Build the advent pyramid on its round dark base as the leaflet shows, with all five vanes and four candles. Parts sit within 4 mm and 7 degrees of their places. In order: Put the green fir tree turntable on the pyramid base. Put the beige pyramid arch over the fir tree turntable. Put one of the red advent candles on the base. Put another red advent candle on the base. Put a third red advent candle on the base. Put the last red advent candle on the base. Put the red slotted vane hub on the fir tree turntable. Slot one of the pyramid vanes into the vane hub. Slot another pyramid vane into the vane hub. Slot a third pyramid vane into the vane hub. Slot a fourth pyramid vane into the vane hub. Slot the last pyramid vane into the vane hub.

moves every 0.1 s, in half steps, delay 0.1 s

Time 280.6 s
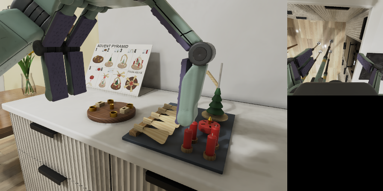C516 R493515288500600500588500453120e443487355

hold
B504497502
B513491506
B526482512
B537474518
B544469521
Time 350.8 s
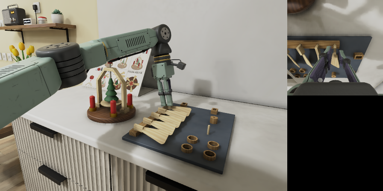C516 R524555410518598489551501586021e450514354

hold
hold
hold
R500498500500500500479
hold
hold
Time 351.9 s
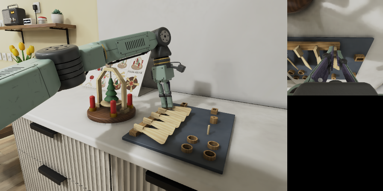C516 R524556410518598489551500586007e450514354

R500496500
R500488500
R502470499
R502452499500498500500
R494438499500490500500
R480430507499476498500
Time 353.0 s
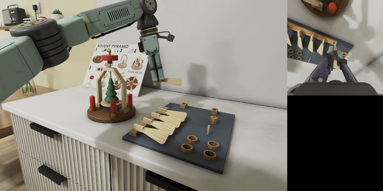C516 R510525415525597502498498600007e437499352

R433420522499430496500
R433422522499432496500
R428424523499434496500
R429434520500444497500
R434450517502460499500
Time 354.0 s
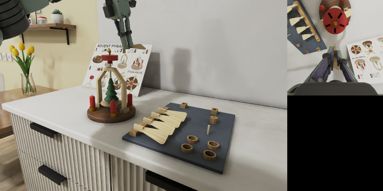C516 R482500423522596519434500575007e424485345

R500500500
hold
R492500491
R477500477498498501500
R466500468e441506495
R463498467e442510497
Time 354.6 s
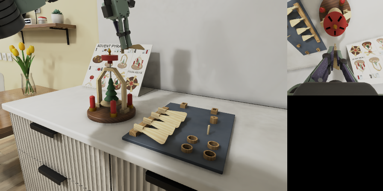C516 R480500421522596519433500575007e420485344

R472500478e458508495
R484502487
R494504495
R499506498
R500510500
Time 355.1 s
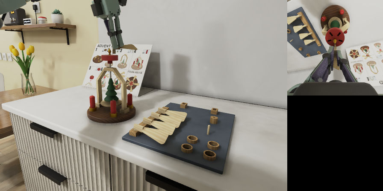C516 R474500415522596519433500574007e410486343

R500514500
R500512500
hold
hold
hold
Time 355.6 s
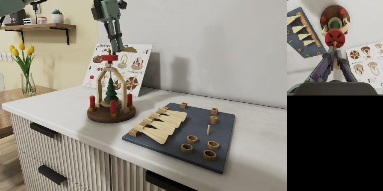C516 R474503415522596519433500574007e408487344

R500504500
R500508500500494500500
R498510504500480500500
R495508506500468500500e494506502
R490504507500456500500e498508504
R490502507500448500500e502500499
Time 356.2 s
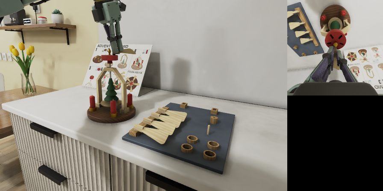C516 R473504416518596522422500562007e407488344

R492500506501456502500
R495500503501470502500
hold
R498500501500496500500
hold
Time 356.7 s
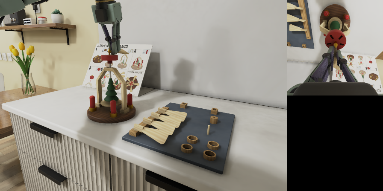C516 R471505417511596527407500537007e408487343

hold
hold
R500500500500500500510
R500500500500500500509
hold
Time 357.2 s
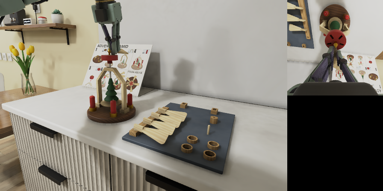C516 R471505417511596527407500537008e408487343

hold
hold
hold
hold
R502494499
R502486499
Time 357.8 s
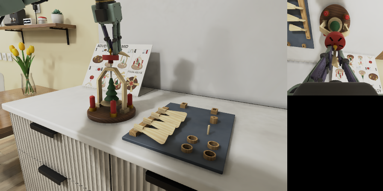C516 R471505417511596527407500537016e408487343

R507474500
R516468501
R534476500500504500500
R549492497500512500500
R558516492501526502500
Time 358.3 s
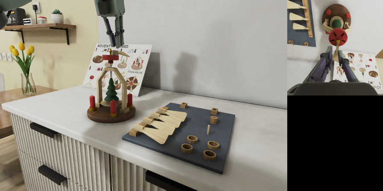C516 R476499417511596526408500539016e417484344

R561538487500540503500
R557556480500554503500
R550564477498562501500
R546568475498566501500
R546564475498566501500
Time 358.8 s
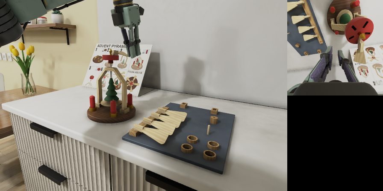C516 R491511412519596519434499575016e418493349

R549566473497566502500
R549568473498568504500
R548568474500566503500
R548568474498566501500
R548566474497566502500
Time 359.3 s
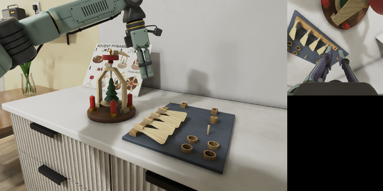C516 R504529405524597504489498599016e423505354

R548566474498568504500
R542560476500562503500
R537554479498554501500
R527540486498538501500
R518524490498524501500
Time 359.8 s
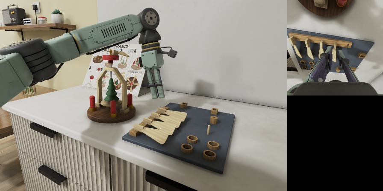C516 R515545399520597490544501590016e433513357

R507510495500512500500
hold
hold
hold
R500518500501500502506
